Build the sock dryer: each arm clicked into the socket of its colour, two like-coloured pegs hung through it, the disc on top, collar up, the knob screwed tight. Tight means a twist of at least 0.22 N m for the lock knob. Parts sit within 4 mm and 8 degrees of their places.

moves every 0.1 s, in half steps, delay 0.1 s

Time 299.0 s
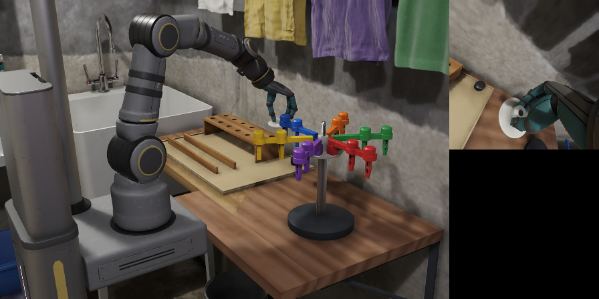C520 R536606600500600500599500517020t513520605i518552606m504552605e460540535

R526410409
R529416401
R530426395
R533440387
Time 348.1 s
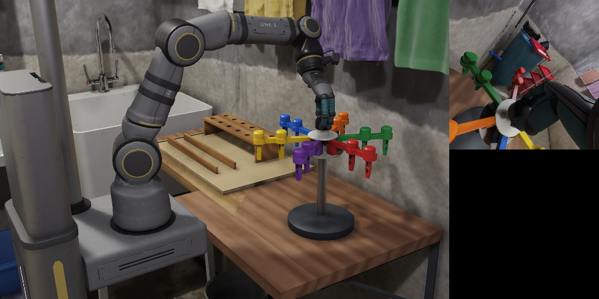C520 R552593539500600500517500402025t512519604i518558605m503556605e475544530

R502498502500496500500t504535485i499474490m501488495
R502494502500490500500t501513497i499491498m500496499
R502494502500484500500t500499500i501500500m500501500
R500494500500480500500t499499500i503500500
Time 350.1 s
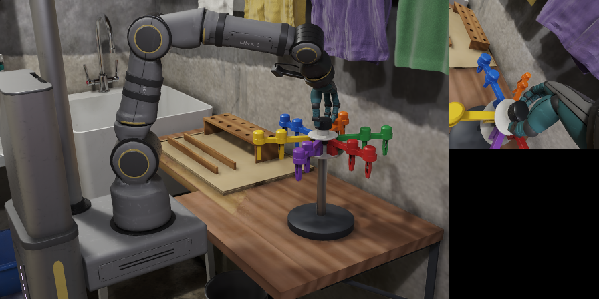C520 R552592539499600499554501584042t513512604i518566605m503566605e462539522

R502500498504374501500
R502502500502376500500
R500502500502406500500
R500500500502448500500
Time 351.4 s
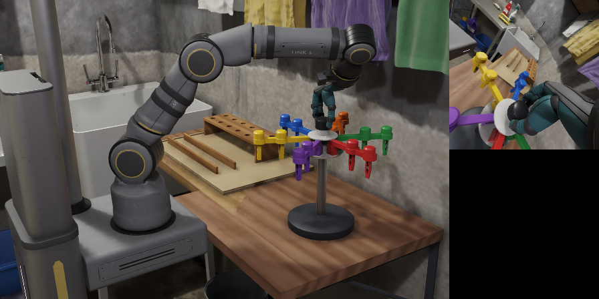C520 R553593539500600500469500595032t513517604i518561605m503561605e487550519

R500500500500534500500t500499500i499500500m500495500
R500504498500542500500t501503499i500497499m500499499
R500508498500546500500t503522494i499485495m500494497
R500510498498568500500t504535487i499477492m500489496
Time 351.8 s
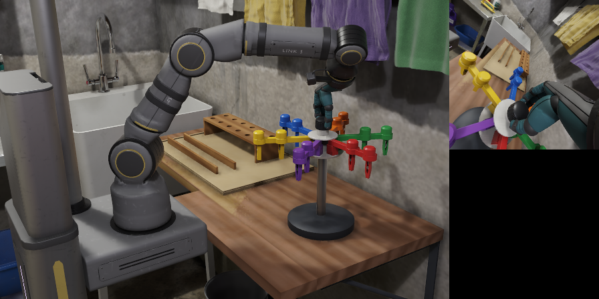C520 R553593539499600501489499599029t512517604i518559605m503558605e482547519

R500508500498598500500t505536485i499475491m500488496
R500506500498622502500t506539482i499473489m501487495
R500506500500632502500t507542478i499470487m501486494
R500506500500602500500t508543477
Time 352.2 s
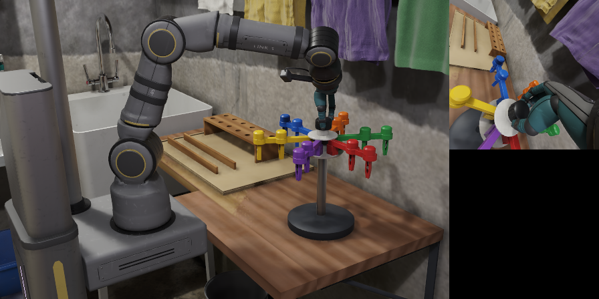C520 R553593539499600500547501588025t510519604i519558605m503557605e469541521

R500506500500558498500t509543477
Rt509542477i499470486m501485494
hold
hold
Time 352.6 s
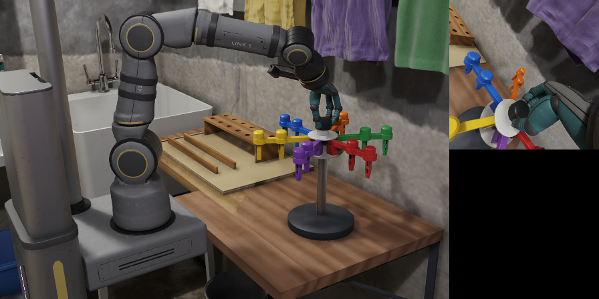C520 R553593539500600500575500566025t511520604i519558605m503557605e458538522

R502506502500540502500
R500506502499580504500
R500506502498608502500
R500508502498614502500
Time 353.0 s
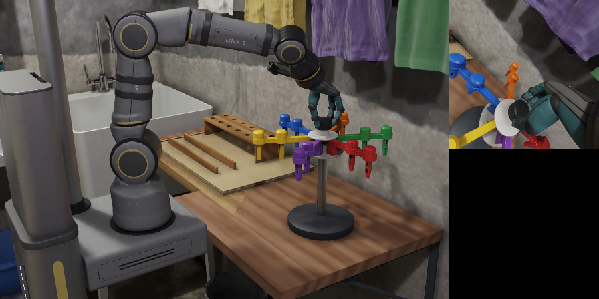C520 R553593539499600500591501541025t510520604i520558605m503557605e454538523

R500506502498600500500
R502506502500564498500
hold
Rt510542477i497470486
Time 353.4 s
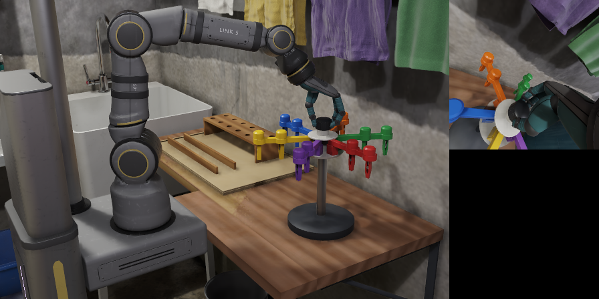C520 R553593539500600500600500490025t510520604i520558605m503557605e450538524

hold
hold
R502506502499542504500
R502506502499584504500
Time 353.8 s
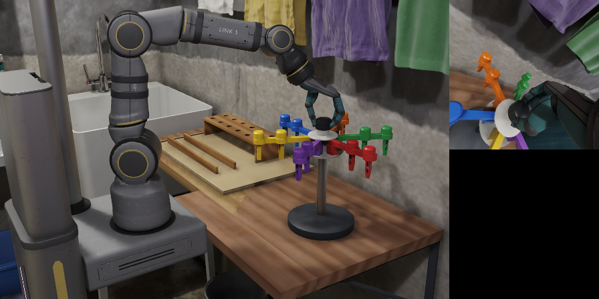C520 R553593539500600501599500487025t512520604i517559605m503556605e450538524

R502506502498618502500
R502506502496628499500
R502506502496600497500
R502506502498556500500
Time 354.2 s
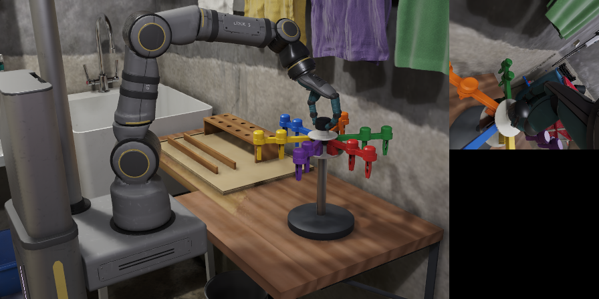C520 R553593539499600500570501428025t512520604i517558605m502556605e458538526

hold
hold
hold
R500506500500532502500
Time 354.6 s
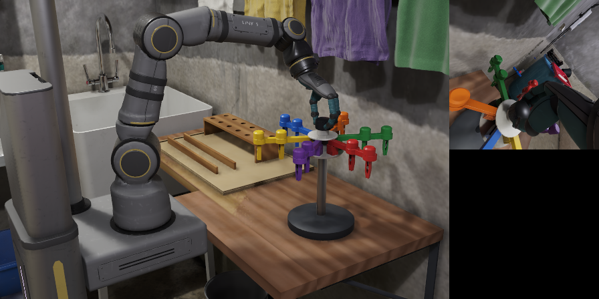C520 R553593539500600500558500419025t509520604i518558605m503557605e464540527

R500506500500564502500t512542477
R500506500500586502500
R500506500500586502500
R500506500498562502500
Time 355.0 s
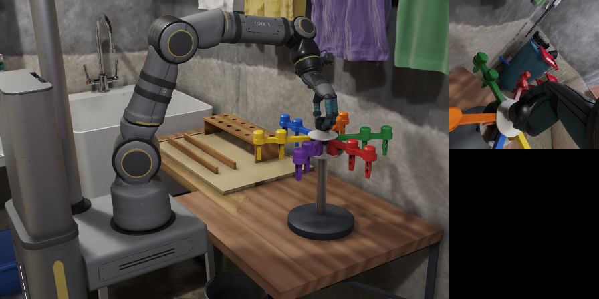C520 R553593539500600500527500404025t506521603i518558605m503558605e471542529

R498504500498534502500t517542476
hold
Rt522542476m501483493
hold
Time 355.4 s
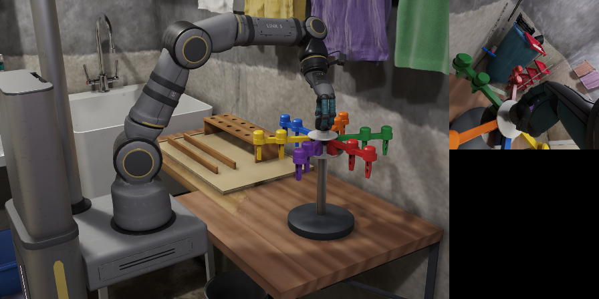C520 R553593539500600499508499400024t503521603i519557605m505558605e478545531

Rt518536484i498478491m500487495
Rt506513498i499492498m499495499
Rt499500500i499500500m499500500
Rt499499500i499501500m499501500
Rt500499499i499502500m499502500
Rt501498500i499502500m500502500
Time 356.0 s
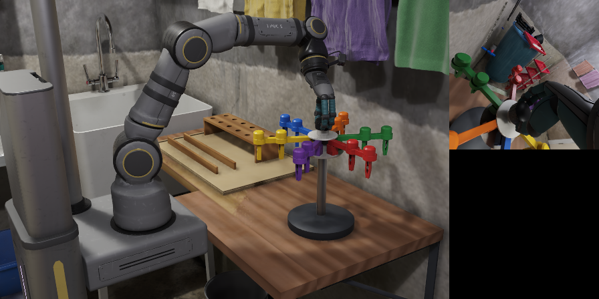C520 R553594539500600499507499400028t502519603i520558605m504560605e478546531

Rt502494500i499505500m500505500
Rt506489501i499512500m500510500
R500500500t508490502i498515500m500510500
Rt507494501i498508500m500505500
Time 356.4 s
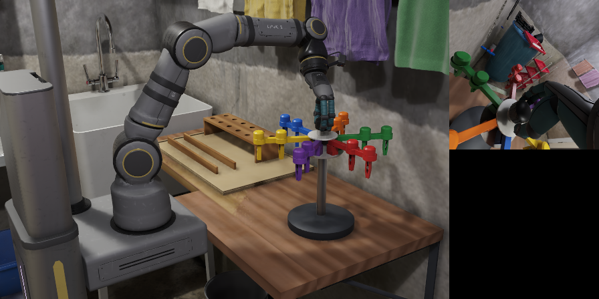C520 R553594539499600499506499400040t504513603i519565605m504566605e478546531

Rt505498501i499500500
Rt503500500
hold
hold
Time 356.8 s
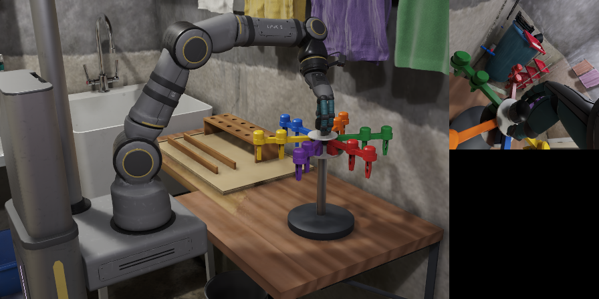C520 R553594539499600499506500400051t512508604i518571605m504571605e478546531

R500496500
R500474500
R494448497
R465436491
R429440484
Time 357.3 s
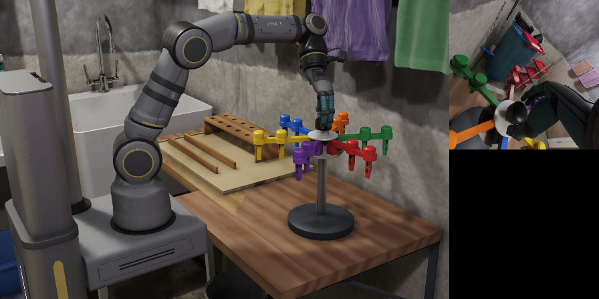C520 R552590539499600500506500400051t512508604i518571605m504571605e478545531

R400454480
R386466477
R396478480
R414484482
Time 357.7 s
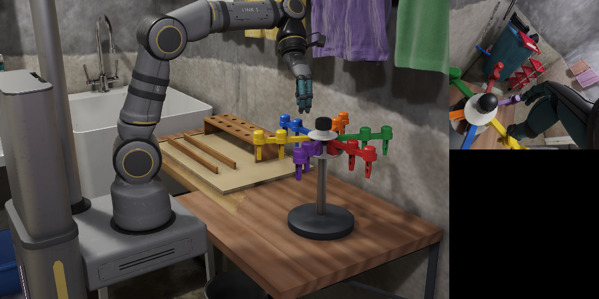C520 R537581536500600500506500400051t512508604i518571605m504571605e463539528

R447492489
hold
hold
hold
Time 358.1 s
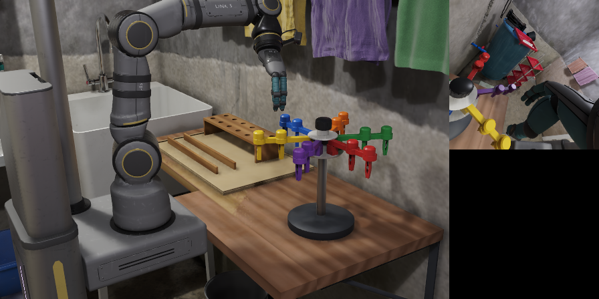C520 R526579534500600500506500400051t512508604i518571605m504571605e451538526

hold
hold
hold
hold
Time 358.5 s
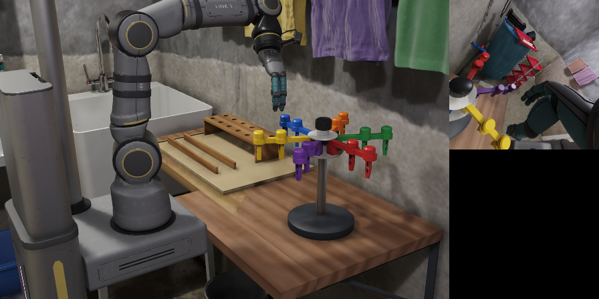C520 R526579534499600500506500400051t512508604i518571605m504571605e451538526

hold
hold
hold
hold
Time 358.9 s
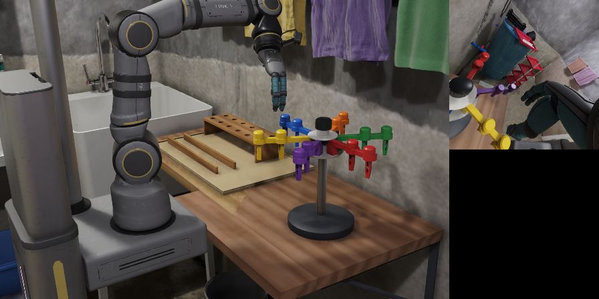C520 R526579534499600499506500400051t512508604i518571605m504571605e451538526

done
